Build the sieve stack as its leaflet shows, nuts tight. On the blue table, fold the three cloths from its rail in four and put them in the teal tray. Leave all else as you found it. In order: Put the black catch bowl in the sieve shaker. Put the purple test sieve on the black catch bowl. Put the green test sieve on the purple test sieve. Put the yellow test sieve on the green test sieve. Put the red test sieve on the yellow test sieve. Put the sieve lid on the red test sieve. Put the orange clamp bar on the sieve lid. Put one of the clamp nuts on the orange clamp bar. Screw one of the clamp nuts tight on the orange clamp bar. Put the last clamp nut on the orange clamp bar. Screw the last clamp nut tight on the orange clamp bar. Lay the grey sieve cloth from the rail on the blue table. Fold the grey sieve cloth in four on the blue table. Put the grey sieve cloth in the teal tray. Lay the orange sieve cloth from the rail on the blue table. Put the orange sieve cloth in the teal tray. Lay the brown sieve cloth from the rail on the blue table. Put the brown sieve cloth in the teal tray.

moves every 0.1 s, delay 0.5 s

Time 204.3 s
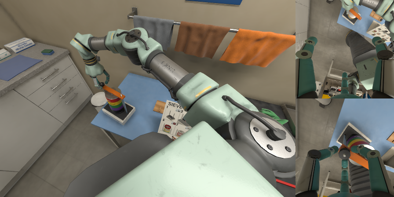C553 R430617368500600501591500458038t500473647i524514647m477513647e494545338 L426500317500600500585500553142t500582647i571459647m429459647e433479257 E468552

Rt500505500i495497500m505497500
hold
Rt500505500i495497500m505497500
Ri494497500m505497500
Rt500500499i495497500m500500499
Rt500502499i497498498m503498498
Rt500506498i493496496m507496497
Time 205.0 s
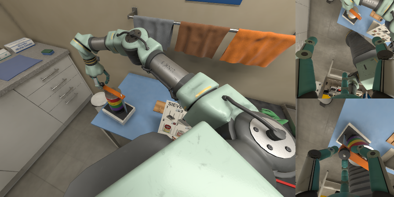C553 R430617368500600501591500458033t500475647i522512647m479512647e494545338 L426500317500600500585500553142t500582647i571459647m429459647e433479257 E468552

Rt500508497i491495495m510494496
hold
Rt500507498m509495496
hold
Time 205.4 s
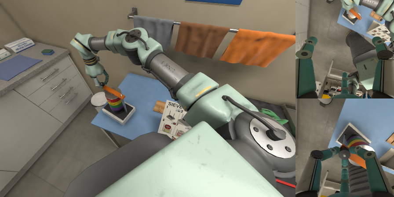C553 R430617368500600501591500458028t500477647i518510647m480511647e494545338 L426500317500600500585500553142t500582647i571459647m429459647e433479257 E468552

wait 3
R501498498500509500500
R502498497500525500500
R502498497500539500500
R502498498500547500500
R502498498500549500500
R502498498501550500500
R502498498501550500500
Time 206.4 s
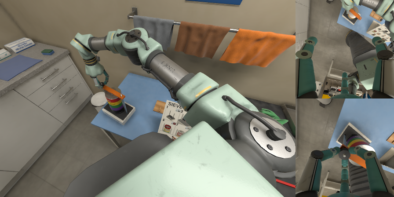C553 R430617368500600500586500449026t500478647i518510647m482511647e494545338 L426500317500600500585500553142t500582647i571459647m429459647e433479257 E468552

R502498498500550500500
R502498498500550500500
R501498498500550500500
R501498498500550500500
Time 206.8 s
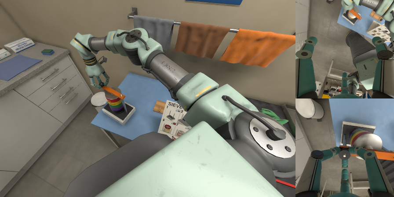C553 R430617368500600501545501411026t500478647i518510647m482511647e494545338 L426500317500600500585500553142t500582647i571459647m429459647e433479257 E468552

R501498498500550500500
R502498498500550500500i491497496m508493496
R502498498500550500500
R501498498500550500500
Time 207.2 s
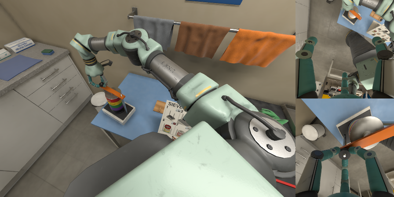C553 R431617368501600501487501401026t500478647i518510647m482511647e494546338 L426500317500600500585500553142t500582647i571459647m429459647e433479257 E468552

R501498498500550500500
R501498498500550500500
R502498498500550500500
R502498498500550500500
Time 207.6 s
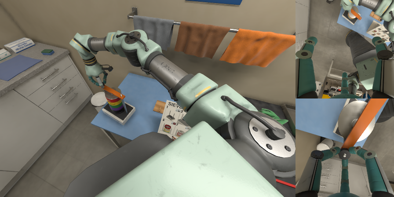C553 R430617368501600500433501425026t500478647i518510647m482511647e493546337 L426500317500600500585500553142t500582647i571459647m429459647e433479257 E468552

R502498498500550500500
R502498498500550500500
R502498498500541500500
R502498498501525500500
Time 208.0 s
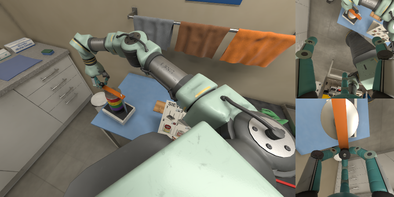C553 R430617368501600499403501476026t500478647i518510647m482511647e493547337 L426500317500600500585500553142t500582647i571459647m429459647e433479257 E468552

Rt500506497i488499495m507491496
Rt500507497i487499495m507490496
Rt500508497i485499495m508489495
Ri485499494m509488494
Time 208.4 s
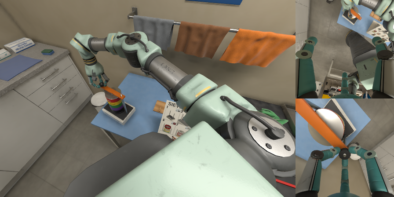C553 R430617368501600499406501533026t500479647i519508647m483512647e493547337 L426500317500600500585500553142t500582647i571459647m429459647e433479257 E468552

R502499498t500504498i493499497m505494497
Rt500499500i501500500m500501500
Rt500498500i502501500m499501500
Rt500497500i502502500m498501500
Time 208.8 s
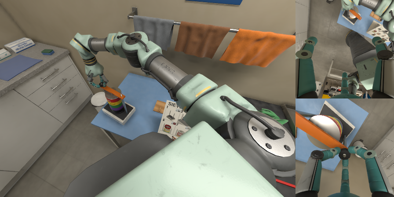C553 R430617368501600500409501541025t500479646i518508646m483512647e494547338 L426500317500600500585500553142t500582647i571459647m429459647e433479257 E468552

Rt500496500i503502500m497501500
Rt500496500i504504500m495502500
Ri503504500m496501500
hold
hold
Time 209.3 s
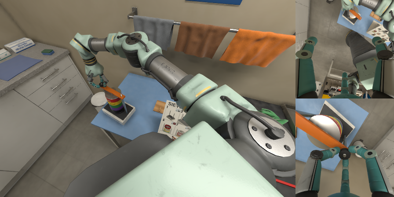C553 R430617368501600500409501541030t500477647i521508647m481513647e494547338 L426500317500600500585500553142t500582647i571459647m429459647e433479257 E468552

Ri500501500m499499500
hold
hold
R502498498500493500500
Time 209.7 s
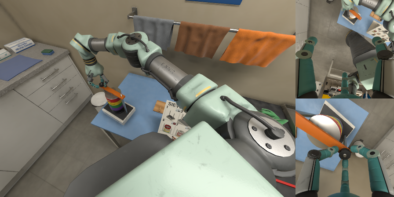C553 R430617368501600500409501541039t500473647i524513647m477514647e494547338 L426500317500600500585500553142t500582647i571459647m429459647e433479257 E468552

R502498498500481500500
R501498498500469500500
R501498499500463500500
R501499499500461500500
R502499498500461500500
R502499498500462500500
R502498498500462500500
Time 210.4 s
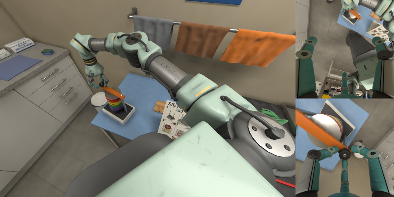C553 R430617368501600500404501530039t500473647i524513647m476514647e494547337 L426500317500600500585500553142t500582647i571459647m429459647e433479257 E468552

R502498499500462500500
R501498498500461500500
R501499498500461500500
R501499498500461501500
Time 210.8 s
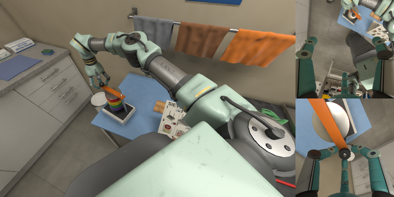C553 R430617368501600500401501484039t500473647i524513647m476513647e493547337 L426500317500600500585500553142t500582647i571459647m429459647e433479257 E468552

R502498498500461501500
R502498498500462500500
R502498497500462500500
R502499497500462500500
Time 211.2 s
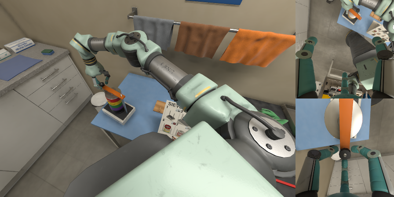C553 R430617368501600500419501441039t500473647i524513647m476513647e493547337 L426500317500600500585500553142t500582647i571459647m429459647e433479257 E468552

R502498498500461500500
R502499499501461500500
R501498499501461500500
R501499498500462500500
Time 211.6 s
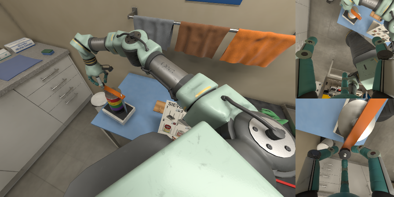C553 R430617368501600500454501411039t500473647i524513647m476513647e493546337 L426500317500600500585500553142t500582647i571459647m429459647e433479257 E468552

R502498498500462500500
R502499498500462500500
R502499498500461500500
R501499498500461500500
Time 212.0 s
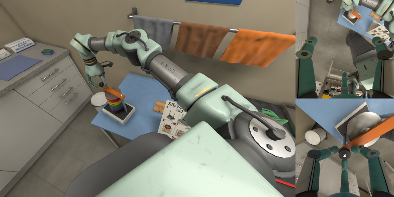C553 R430617368500600501499501400039t500473647i524513647m476513647e494546338 L426500317500600500585500553142t500582647i571459647m429459647e433479257 E468552

R501498498500461500500
R501498498500461500500
R502498498500462500500
R502499497500469500500
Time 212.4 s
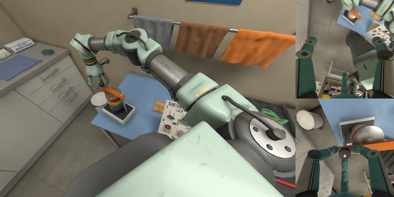C553 R430617368500600501544501410039t500473647i524513647m476513647e494545338 L426500317500600500585500553142t500582647i571459647m429459647e433479257 E468552

R502499498500481501500
R502499498
hold
R502499498500500500500
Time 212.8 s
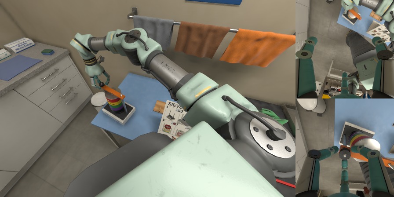C553 R430617368500600501580500440039t500473647i524513647m476513647e494545337 L426500317500600500585500553142t500582647i571459647m429459647e433479257 E468552

hold
hold
hold
Rt500505500i495498500m505497500
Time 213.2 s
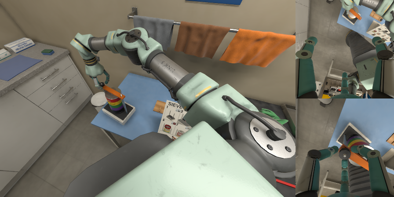C553 R430617368499600500591501459039t500473647i524513647m476513647e494545338 L426500317500600500585500553142t500582647i571459647m429459647e433479257 E468552

hold
Rt500505500i495497500m505497500
Rt500505500i495497500m505497500
Rt500501500i495497500m505497500
Rt500503499i496498498m504498498
Rt500506497i492496495m508496495
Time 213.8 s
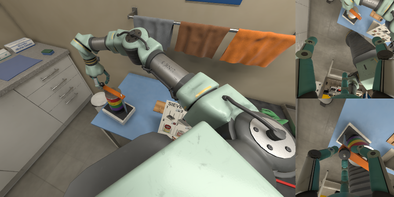C553 R430617368499600500591501459034t500476647i522513647m478512647e494545338 L426500317500600500585500553142t500582647i571459647m429459647e433479257 E468552

Rt500509495i488493493m512493493
Rt500509496
Ri489494495m511494495
hold
hold
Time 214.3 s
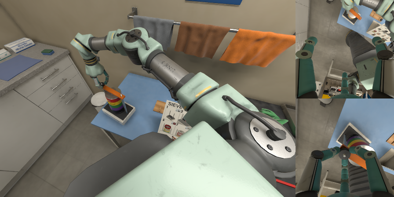C553 R430617368499600500591501459027t500478647i519511647m481510647e494545338 L426500317500600500585500553142t500582647i571459647m429459647e433479257 E468552

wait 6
R501498498500509500500
R501498498500525500500
R501498497500539500500
R501498497500547500500
R501498497500550500500i487497495m509490495
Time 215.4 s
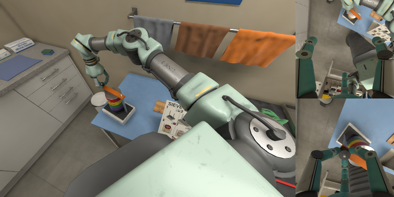C553 R430617368499600500591501459026t500479646i518510646m482510646e494545338 L426500317500600500585500553142t500582647i571459647m429459647e433479257 E468552

R502498498500550500500i486498495m507488495
R502498498500550500500
R502498499500550500500i486498495m504486496
R502498499500551500500
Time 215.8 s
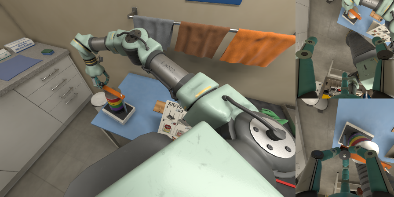C553 R430617368499600500570501428026t500479646i520508646m484513646e494545338 L426500317500600500585500553142t500582647i571459647m429459647e433479257 E468552

R502499498500485500500i487499495m503484495
R502499497
Ri487500495m509490495
Rm512493495
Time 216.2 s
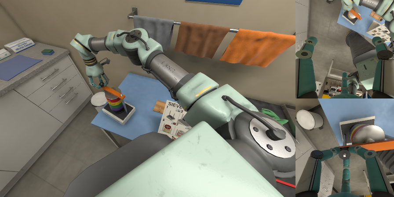C553 R430617368500600500518501402025t500478646i519508646m486514646e494545338 L426500317500600500585500553142t500582647i571459647m429459647e433479257 E468552

Ri491495496m513496495
R501498498500502500500t500504499i496497498m507498498
Rt500499500i499500500m499500500
Rt500498500i501501500m498501500
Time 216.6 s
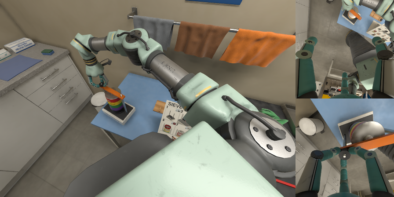C553 R430617368500600500529500404025t500479646i516511646m479506646e494545338 L426500317500600500585500553142t500582647i571459647m429459647e433479257 E468552

Rt500497500i502501500m497501500
Rt500497500i502502500m496502500
Rt500496500i504502500m496503500
R502499498i504501500m498505500
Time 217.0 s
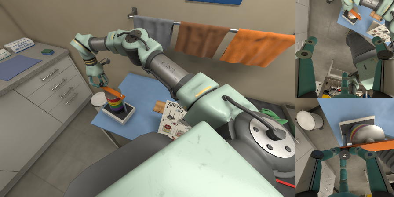C553 R430617368500600500529500404027t500479646i517512646m479506647e494545338 L426500317500600500585500553142t500582647i571459647m429459647e433479257 E468552

Rm500504500
Ri502500500m501503500
Rm501502500
Ri501500500
